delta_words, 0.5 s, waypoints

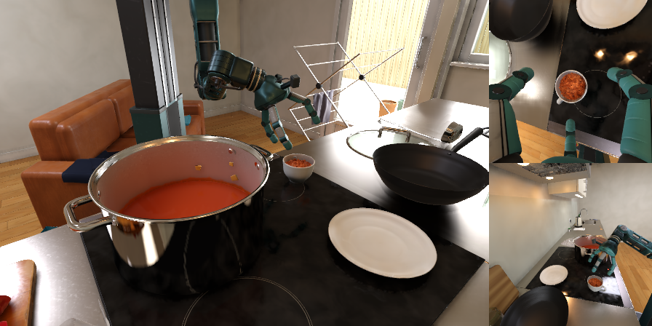R 122 277 701, 50 85 -17, -85 45 -27, 129, tips 0 -73 153, 63 36 152, -63 36 152. Camera 420, 0 46 89, 100 1 0

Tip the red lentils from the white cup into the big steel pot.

R right 13 down 24 away 11 ccw 1 tipright 1 open 1t500500500i500500500m500500500
